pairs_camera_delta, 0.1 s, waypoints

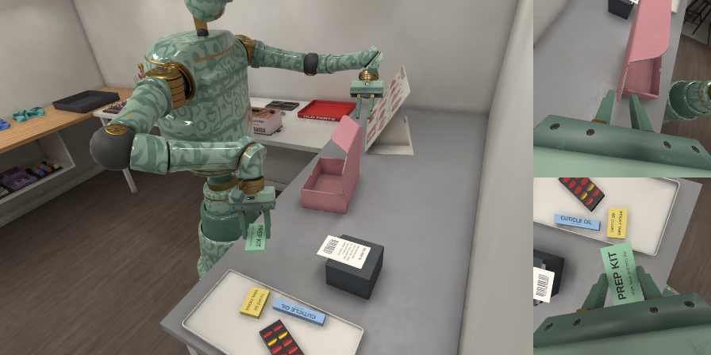R -26 146 814, 9 96 26, -99 6 12, 49. L 347 -223 1123, -15 99 -6, -91 -12 39, 27. Base. Camera 671, -13 -84 -52

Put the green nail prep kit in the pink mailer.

R: position x=+46 y=-36 z=+47 rotation rx=-1.9 ry=-12.7 rz=-7.8 grip=-2 | L: position x=+0 y=-1 z=+0 rotation rx=-0.3 ry=+0.3 rz=-0.5 | base forward=+0 left=+0 turn_left=+0.0
